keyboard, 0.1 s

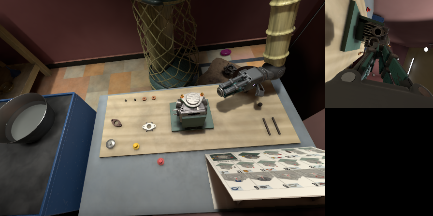R 205 546 367, -92 0 -38, 0 -100 0, 12. Camera 670, -9 87 48, 99 10 0

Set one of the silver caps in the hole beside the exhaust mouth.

> a13 f5 s6 x5
